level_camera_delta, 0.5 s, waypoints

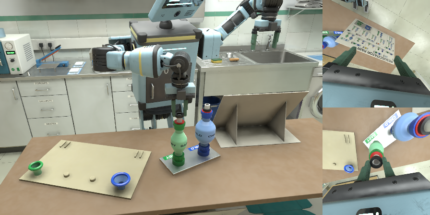R 68 438 855, 0 100 0, 100 0 8, 34. L 489 239 1159, 0 100 0, 95 0 30, 110. Base. Camera 700, 0 43 90, 100 1 0

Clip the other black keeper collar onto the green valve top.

R500512500500500500490 L500500500 B500500500
